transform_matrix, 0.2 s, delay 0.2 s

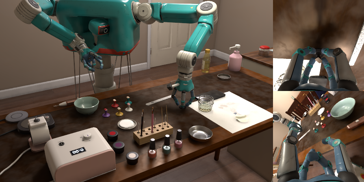R 277 85 125, 49 74 -47, -25 -40 -88, 44, tips 0 -75 123, 22 0 124, 0 -17 79, -22 0 123. L 335 531 22, 0 -1 -100, 11 -99 1, 27, tips 0 20 123, 19 0 123, 0 -20 124, -20 0 123. Camera 1436 631 612, -86 -25 -44, -28 96 0
right matrix: 0.838 -0.247 0.486 0.277 -0.545 -0.396 0.739 0.085 0.010 -0.884 -0.467 0.125; gripper: 0.044; thumb: 0.000 -0.075 0.123; index: 0.022 0.000 0.124; middle: 0.000 -0.017 0.079; ring: -0.022 0.000 0.123
left matrix: 0.994 0.113 -0.003 0.335 0.113 -0.994 -0.007 0.531 -0.004 0.007 -1.000 0.022; gripper: 0.027; thumb: 0.000 0.020 0.123; index: 0.019 0.000 0.123; middle: 0.000 -0.020 0.124; ring: -0.020 0.000 0.123

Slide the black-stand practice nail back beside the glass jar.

left matrix: 0.994 0.113 -0.003 0.334 0.113 -0.994 -0.007 0.531 -0.004 0.007 -1.000 0.063; index: 0.020 0.000 0.124
